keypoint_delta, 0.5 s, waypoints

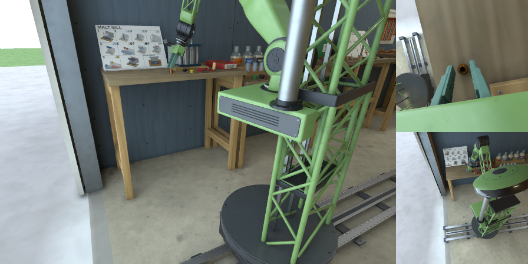R -167 189 1387, -40 90 -19, -44 0 90, 32. Base. Camera 1018, 0 40 92, 100 -1 0

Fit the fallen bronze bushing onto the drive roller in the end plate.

R522511511480488490480488491 B500500500
